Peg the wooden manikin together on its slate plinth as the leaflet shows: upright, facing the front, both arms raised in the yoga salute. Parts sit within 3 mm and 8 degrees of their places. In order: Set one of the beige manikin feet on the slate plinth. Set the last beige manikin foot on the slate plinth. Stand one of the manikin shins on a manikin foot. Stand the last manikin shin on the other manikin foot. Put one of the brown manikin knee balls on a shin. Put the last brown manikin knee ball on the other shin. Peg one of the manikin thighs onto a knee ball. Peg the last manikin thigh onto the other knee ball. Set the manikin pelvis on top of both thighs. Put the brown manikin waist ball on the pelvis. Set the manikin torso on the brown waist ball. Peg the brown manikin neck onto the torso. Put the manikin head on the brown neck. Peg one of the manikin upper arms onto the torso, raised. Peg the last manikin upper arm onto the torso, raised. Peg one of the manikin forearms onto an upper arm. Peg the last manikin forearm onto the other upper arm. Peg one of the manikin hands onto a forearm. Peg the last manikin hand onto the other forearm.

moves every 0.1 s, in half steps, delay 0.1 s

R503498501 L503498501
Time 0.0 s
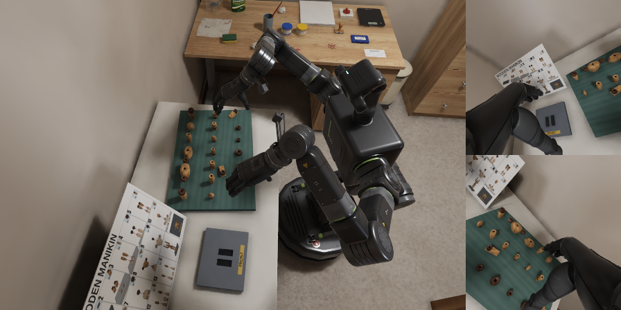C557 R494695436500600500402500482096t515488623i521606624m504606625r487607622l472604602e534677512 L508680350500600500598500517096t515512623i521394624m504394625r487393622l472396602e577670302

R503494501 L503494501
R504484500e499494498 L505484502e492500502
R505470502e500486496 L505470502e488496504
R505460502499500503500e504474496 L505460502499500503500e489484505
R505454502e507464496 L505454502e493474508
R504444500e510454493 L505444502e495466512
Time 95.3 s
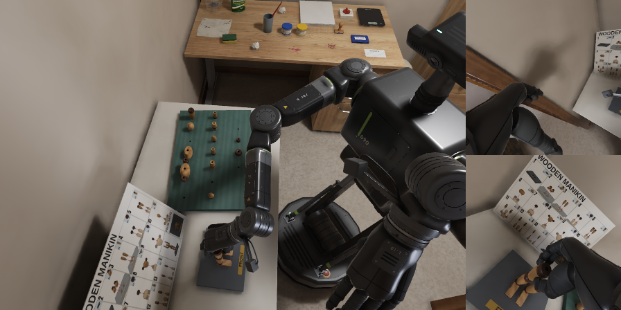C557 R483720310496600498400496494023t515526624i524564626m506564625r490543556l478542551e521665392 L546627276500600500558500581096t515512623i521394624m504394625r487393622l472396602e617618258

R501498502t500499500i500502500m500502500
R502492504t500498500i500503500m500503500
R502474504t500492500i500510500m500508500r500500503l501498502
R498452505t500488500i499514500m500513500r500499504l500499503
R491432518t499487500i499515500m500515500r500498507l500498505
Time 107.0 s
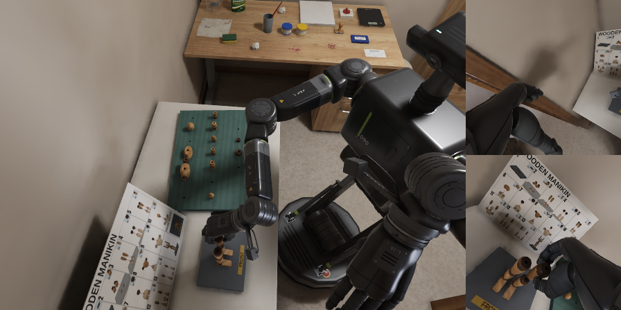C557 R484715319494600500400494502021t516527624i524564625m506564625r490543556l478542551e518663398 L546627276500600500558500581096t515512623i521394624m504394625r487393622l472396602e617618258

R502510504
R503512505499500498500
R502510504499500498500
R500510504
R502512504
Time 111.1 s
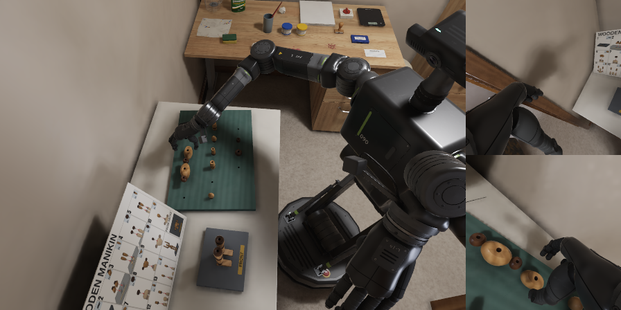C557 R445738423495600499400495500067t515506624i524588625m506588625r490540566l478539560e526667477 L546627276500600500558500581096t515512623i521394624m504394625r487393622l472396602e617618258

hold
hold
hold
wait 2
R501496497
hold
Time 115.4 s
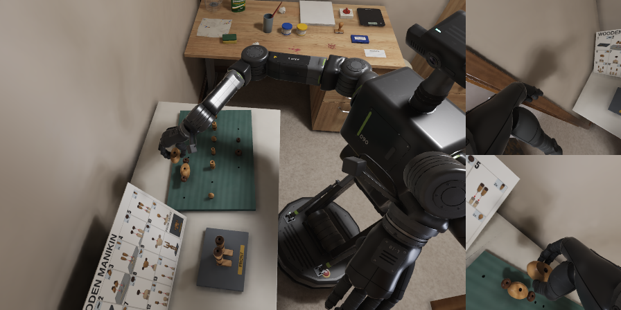C557 R442709391495600500400495503030t515522624i524567625m507568625r490543556l478542550e514659456 L546627276500600500558500581096t515512623i521394624m504394625r487393622l472396602e617618258

R530458400500506500500e483478421
R535464400500506500500
R539464400501506502500
R545470402
R550476403500504500500
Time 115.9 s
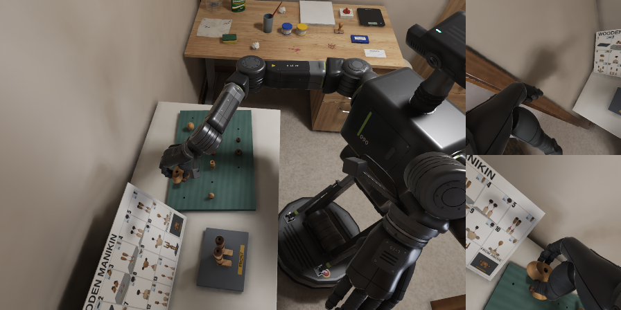C557 R449699366495600501400495508030t515522624i524567625m507568625r490543556l478542550e510654436 L546627276500600500558500581096t515512623i521394624m504394625r487393622l472396602e617618258

R555482405e503490413
R558486406e509488419
R562490409e512492418
R567496410e517496422
R569500414e520498420
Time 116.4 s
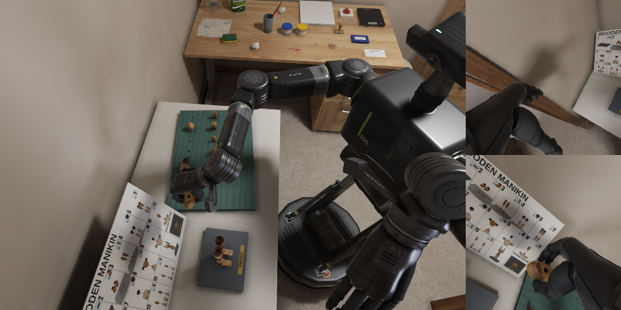C557 R463695341495600501401495510030t515522624i524567625m507568625r490543556l478542550e512652415 L546627276500600500558500581096t515512623i521394624m504394625r487393622l472396602e617618258

R568504417e525502420
R565508420e529508420
R560514427e531510428
R546518445e527510442
R530524467e519514462
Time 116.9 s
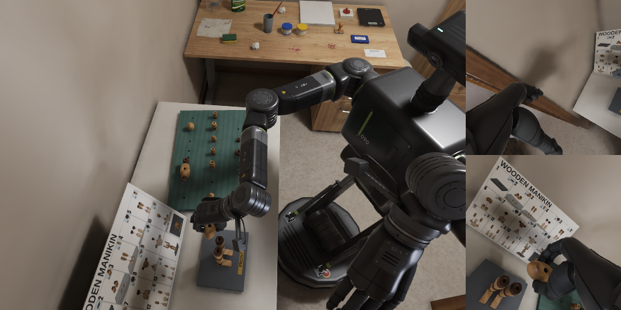C557 R479697319495600501401495510030t515522624i524567625m507568625r490543556l478542550e518653396 L546627276500600500558500581096t515512623i521394624m504394625r487393622l472396602e617617258

R515516486e511510481
R507506496e505504488
Rt502517496e502500499
hold
hold
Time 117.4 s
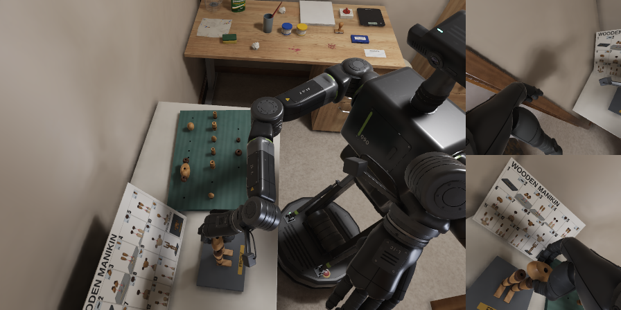C557 R484701314495600501401495510030t515522624i524567625m507568625r490543556l478542550e521654391 L546627276500600500558500581096t515512623i521394624m504394625r487393622l472396602e617617258

hold
hold
R500498504
R499500507
hold
hold
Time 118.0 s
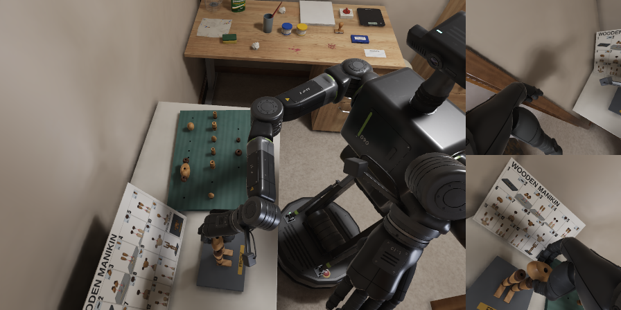C557 R484701314495600501401495510030t515522624i524567625m507568625r490543556l478542550e520654391 L546627276500600500558500581096t515512623i521394624m504394625r487393622l472396602e617618258

hold
R503512501500502500500
R503526501498504501500
R503534501
R501528502
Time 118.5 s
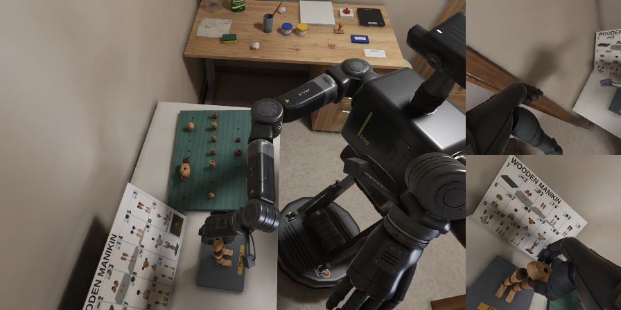C557 R484705314495600501401495512030t515522624i524567625m507568625r490543556l478542550e521656391 L546627276500600500558500581096t515512623i521394624m504394625r487393622l472396602e617618258

R501522502501502502500
R502516504
R502512504500500500500
R502510504
hold
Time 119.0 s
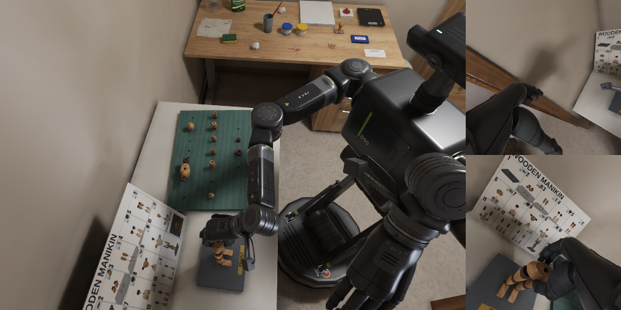C557 R484710314494600501401494512030t515522624i524567625m507568625r490543556l478542550e521660390 L546627276500600500558500581096t515512623i521394624m504394625r487393622l472396602e617618258

hold
R501498502
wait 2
R502502504
R502506504
R502508504
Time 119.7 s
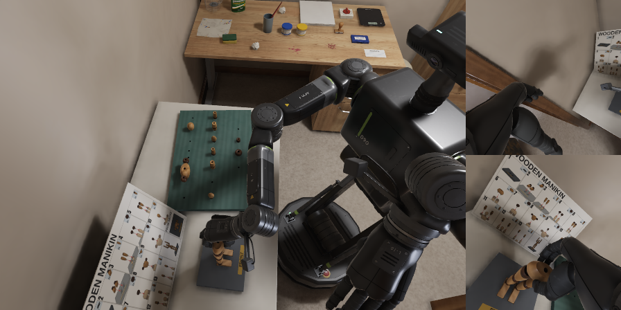C557 R484711314494600501401494512030t515522624i524567625m507568625r490543556l478542550e521660390 L546627276500600500558500581096t515512623i521394624m504394625r487393622l472396602e617618258

R500504504
hold
hold
R501498502
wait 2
R502496504t501509498i499496499m500496499
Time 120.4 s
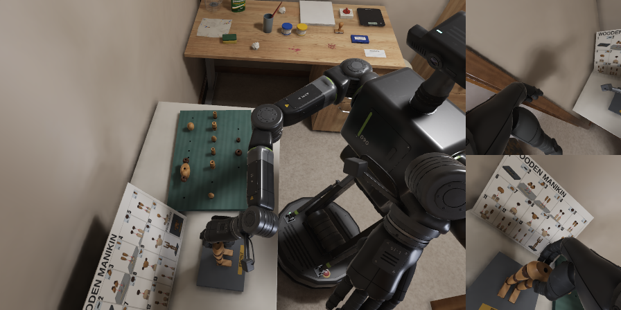C557 R484713314494600501401494512030t515522624i524567625m507568625r490543556l478542550e521661390 L546627276500600500558500581096t515512623i521394624m504394625r487393622l472396602e617618258

Rt501500500i500499500m500499500
Rt500499500i500501500m500501500
Rt500499500i500502500m500502500
Rt500499500i500503500m500503500
R501492502t500498500i500503500m500503500
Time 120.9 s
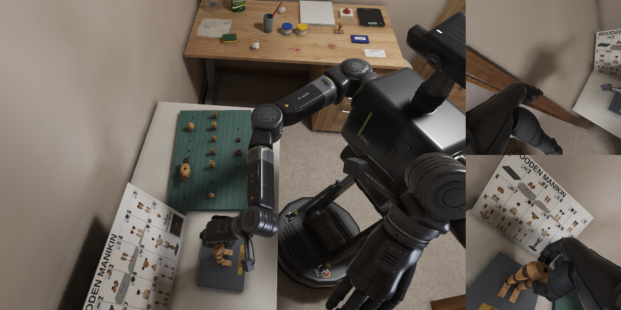C557 R484713314494600501401494512035t516520624i524569625m507570625r490543556l478542550e521661390 L546627276500600500558500581096t515512623i521394624m504394625r487393622l472396602e617618258

R501474502t500493500i500509500m500509500r500499504l500499503
R503456505t500491500i500512500m500511500
R505446522i500509500r500497504l501498506e487468518
R509450545r500499505l500499503
R513470574r500499505l501498503
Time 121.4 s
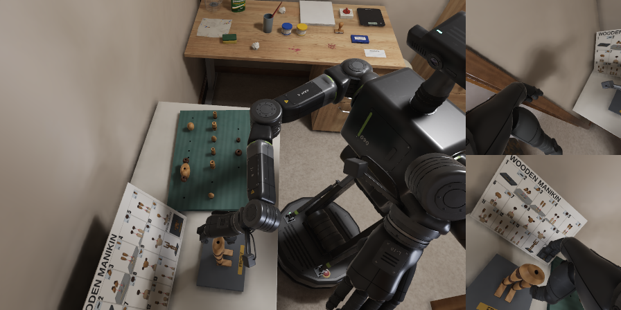C557 R484704316494600501401494512056t515511624i524582625m507582625r490540560l478540555e520657392 L546627276500600500558500581096t515512623i521394624m504394625r487393622l472396602e617618258

R517496597r500500504l501499503
R519518609499504498500
R520528611499508498500e475514593
R519534609502510499500r500500501l500500501e483520591
R516536608502512499500e489520586
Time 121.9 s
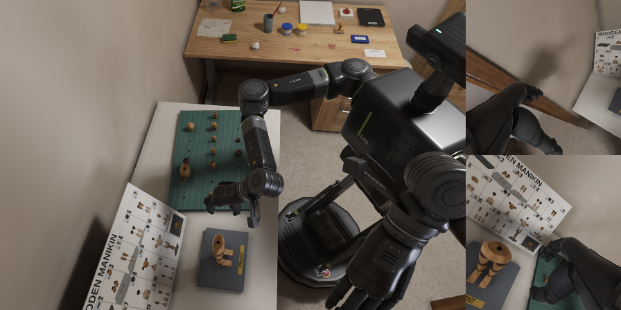C557 R488706341494600500401494516057t515510624i524582625m507582625r490540565l479539559e512658414 L546627276500600500558500581096t515512623i521394624m504394625r487393622l472396602e617618258

R515540605501514497500e495524583
R511544606501518497500e499524583
R510544605501518497500e505524580
R510544605500518500500e509522580
R513542606500520500500e514520580
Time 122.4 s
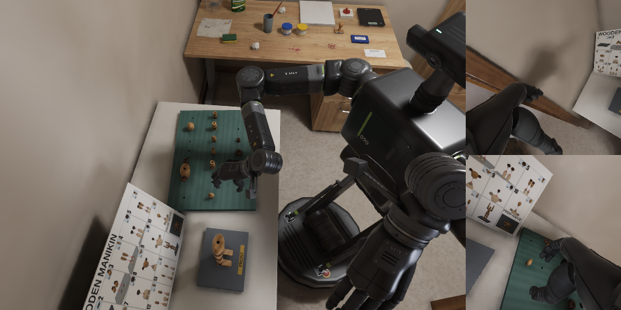C557 R491717367495600501404495529057t515510624i524582625m507582625r490540566l479539559e511664436 L546627276500600500558500581096t515512623i521394624m504394625r487393622l472396602e617618258

R515540606499520498500e519518582
R516538604501518497500e522512583
R516540604502518499500
R518538603500518500500
R519538605500518500500
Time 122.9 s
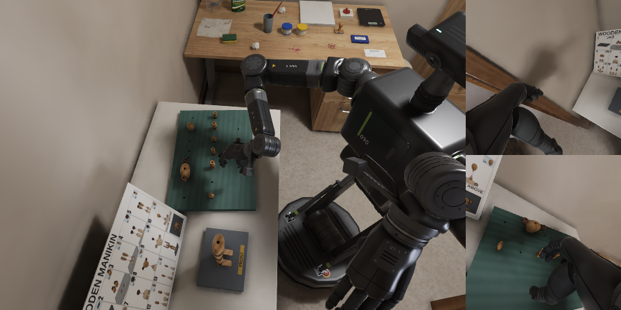C557 R495727393496600502410495544057t515510624i524582625m507582625r490540566l479539559e516668457 L546627276500600500558500581096t515512623i521394624m504394625r487393622l472396602e617618258

R519538605499516498500
R517540601500514500500
R516540595500510500500e544492570
R515538580500506500500
R511534557
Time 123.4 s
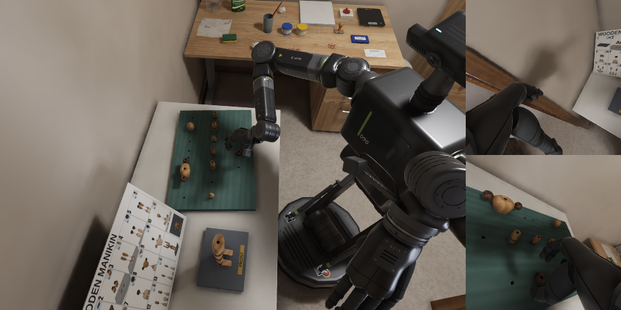C557 R499738418496600502416496555057t515510624i524582625m507582625r490540566l479539559e527669477 L546627276500600500558500581096t515512623i521394624m504394625r487393622l472396602e617618258

R508528534
R503514514
R502504504
hold
hold
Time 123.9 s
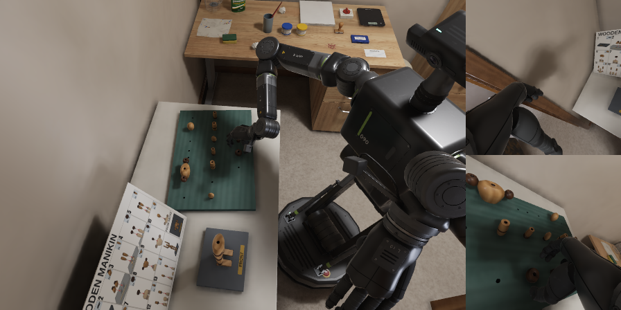C557 R500743425496600502417496555057t515510624i524582625m507582625r490540566l479539559e531668484 L546627276500600500558500581096t515512623i521394624m504394625r487393622l472396602e617618258

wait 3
R501498497
hold
R501498497
R502498499
hold
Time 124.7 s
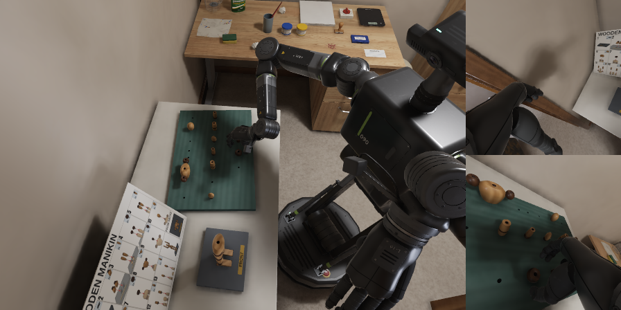C557 R500743424496600502417496555057t515510624i524582625m507582625r490540566l479539559e531668483 L546627276500600500558500581096t515512623i521394624m504394625r487393622l472396602e617618258

hold
R503510501t500506500i500494500m500494500
R503524501502502499500t500512500i500489500m500489500
R503532501t499512500i500488500m500488500
R502530499t500511500i500488500m500488500
R502522499t500510500i500495500m500495500
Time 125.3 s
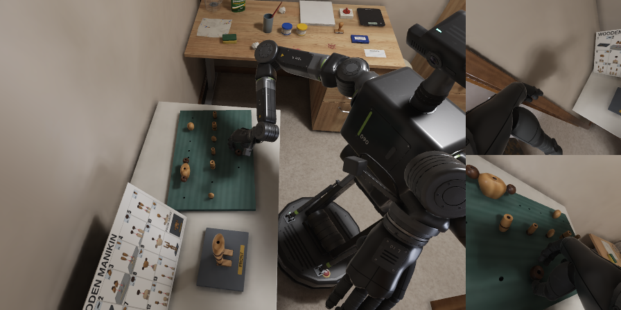C557 R500748425497600503417496556034t515522624i524570626m507571625r490540566l479539559e530670482 L546627276500600500558500581096t515512623i521394624m504394625r487393622l472396602e617618258

R502516499t500503500i500494500m500494500
R503508501t500501499i500497499m499497499
Rt501508498i499494499m499494498r500500498l500501499
Rt502515496i499492498m499492497r500500497l501500497
Rt502517496i498492498m500492497r500500497l501500497
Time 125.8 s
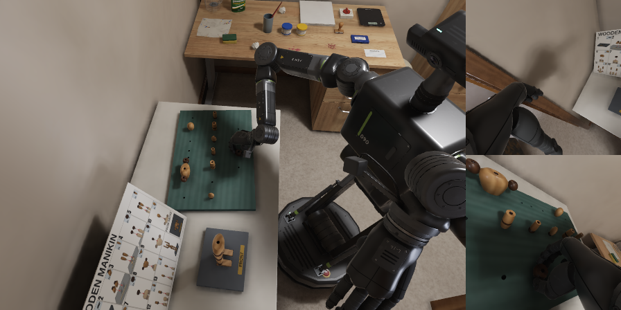C557 R500750424496600502417496556026t515525624i524566626m506566625r490540565l479539559e530672481 L546627276500600500558500581096t515512623i521394624m504394625r487393622l472396602e617618258

Rt501517495i498490497m500490496r500500497l501501497
Rr500500497l501500497
Rm500491497r500500497l500500498
Rr500500497l500500498
hold
Rr500501497l500501498
hold
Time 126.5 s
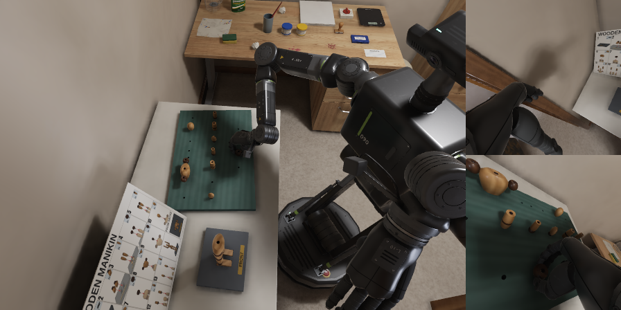C557 R500750424496600502417496556024t515526624i524565625m506566625r490540559l479540553e530672481 L546627276500600500558500581096t515512623i521394624m504394625r487393622l472396602e617618258

R503494501
R503478501r499501499l500501499
R499454494500498500500
R497434481500494500500e495474503
R495424458500488500500t501517496r500502499e482474487
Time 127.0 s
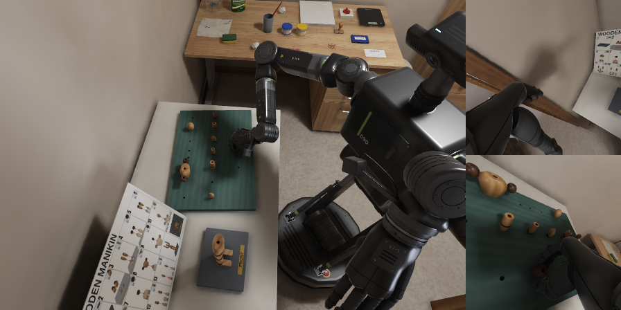C557 R500746424497600502417496555024t515526624i524565625m506566625r490541557l478541551e531671482 L546627276500600500558500581096t515512623i521394624m504394625r487393622l472396602e617618258

R488424432500482500500
R483432412500476500500
R479440405500474500500
R479444401500472500500
R483446399500468500500e462484434
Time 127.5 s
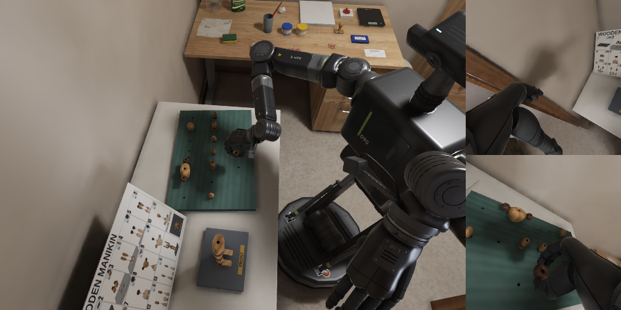C557 R497729407496600502409496541025t515526624i523565625m506565625r490543556l478541551e523666473 L546627276500600500558500581096t515512623i521394624m504394625r487393622l472396602e617618258

R485450398500466500500e465480435
R486452397500466500500e469482433
R486456397500466500500e472484431
R488456396498464501500e477480431
R490458395498464501500
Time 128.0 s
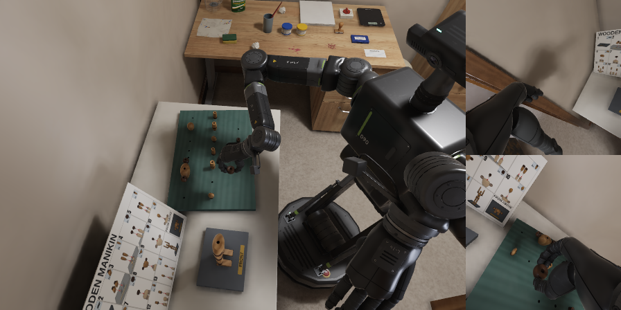C557 R492717381497600502401496513024t515526624i523565625m506565625r490543556l478541551e515662456 L546627276500600500558500581096t515512623i521394624m504394625r487393622l472396602e617618258

R490460395498466501500
R489462394498468501500
R489462394498470501500
R491462393498472501500e494480420
R489462394498474501500e497474419
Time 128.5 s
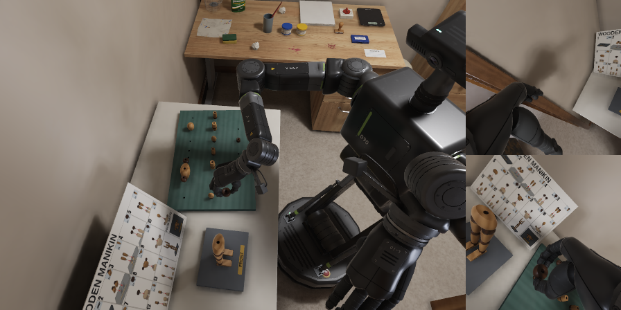C557 R489707353496600500401496484024t515526624i523565625m506565625r490543556l478541551e511658437 L546627276500600500558500581096t515512623i521394624m504394625r487393622l472396602e617618258

R489462394498478501500
R488464396500482500500
R488466401498490501500
R488478405498496501500
R492494426
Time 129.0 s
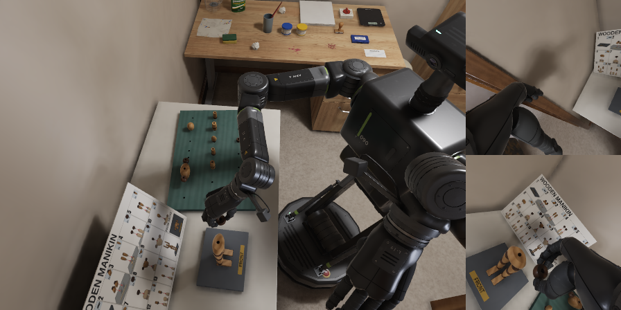C557 R486699326497600500406497467024t515526624i523565625m506565625r490543556l478541551e512653414 L546627276500600500558500581096t515512623i521394624m504394625r487393622l472396602e617618258

R495510454
R497516481
R497510499
hold
R500500504
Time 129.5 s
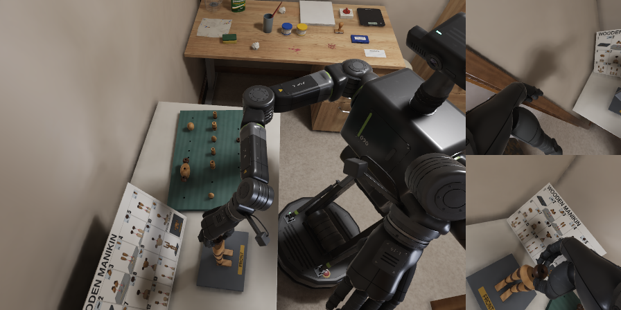C557 R484700314496600499406496466024t515526624i523565625m506565625r490543556l478541551e515655403 L546627276500600500558500581096t515512623i521394624m504394625r487393622l472396602e617618258

hold
R503498501
hold
hold
R501496506
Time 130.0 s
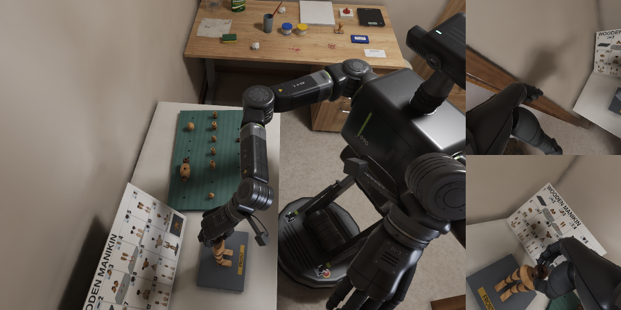C557 R484700314496600499406496466024t515526624i523565625m506565625r490543556l478541551e515655403 L546627276500600500558500581096t515512623i521394624m504394625r487393622l472396602e617618258

hold
hold
hold
R501504502
R501510502
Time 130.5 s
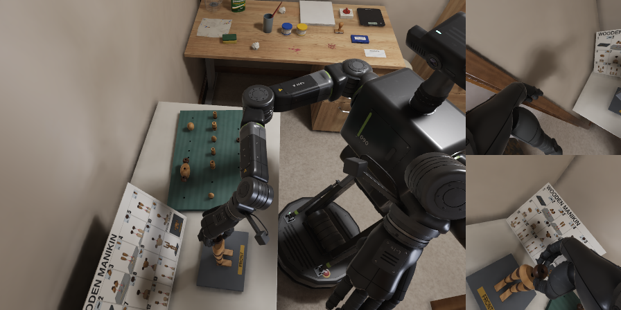C557 R484700314496600499406496466024t515526624i523565625m506565625r490543556l478541551e515655403 L546627276500600500558500581096t515512623i521394624m504394625r487393622l472396602e617618258

R500512504499500503500
R500510504e500502500
R500510504
R501510502
hold
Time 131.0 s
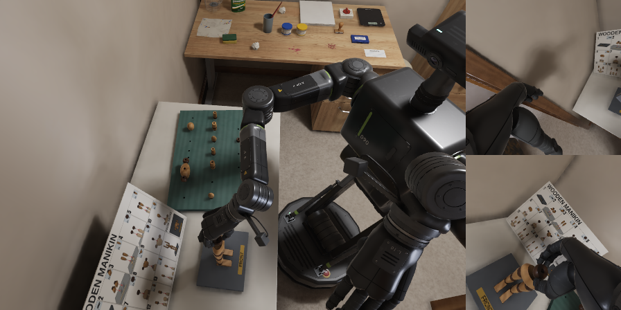C557 R484703314495600499406495466024t515526624i523565625m506565625r490543556l478541551e515656404 L546627276500600500558500582096t515512623i521394624m504394625r487393622l472396602e617618258

hold
hold
R502504504t501513497i499493498m500493497
R502508504t500504499i500498499m500498499
R502510504t500499500i500501500m500501500
Rt500499500m500501500
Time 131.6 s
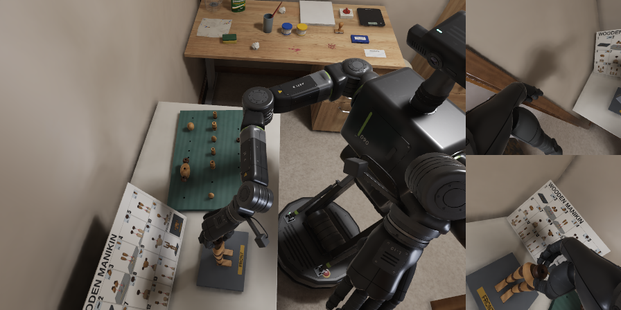C557 R484705314495600499406495466025t515525624i524565625m506565625r490543556l478541551e515657403 L546627276500600500558500581096t515512623i521394624m504394625r487393622l472396602e617618258

Rt500499500i500502500m500502500
R500492504t500498500i500503500m500502500
R500478504t500495500i500507500m500507500r500499501l500499501
R497462508t500490500i500511500m500511500r500499502l501498503
R486468525500502500500t500486500i500515500m500515500r500498506l501498505
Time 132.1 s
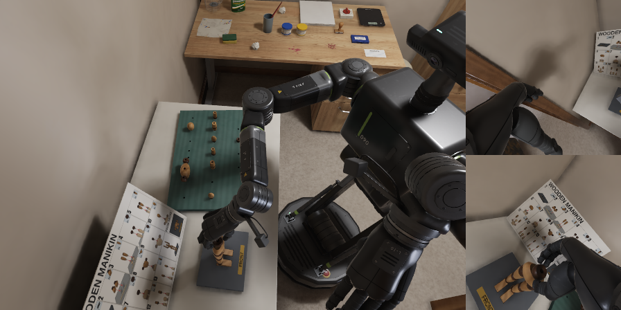C557 R484705314495600499406495467033t515522624i524570625m506570625r490543556l478541551e515657404 L546627276500600500558500581096t515512623i521394624m504394625r487393622l472396602e617618258

R471484548500506500500t500486500i500515500m500515500r500499504e488490539
R457512571500510500500r500497504e485502555
R450530583500514500500r500498503l500500502e486512565
R448540593500516500500r500499503e488522569
R451536594500518500500l500500502e490516565
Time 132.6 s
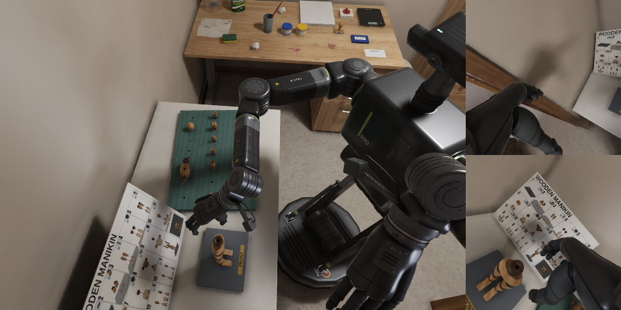C557 R476704327495600499404495472069t515505624i524588626m507589626r490539563l479539557e512656414 L546627276500600500558500581096t515512623i521394624m504394625r487393622l472396602e617618258

R454534595500518500500
R455534597500520500500r500501501l500500502
R457532598500520500500r500501501
R458534599500518500500r500501501
R458532599500516500500e506508569
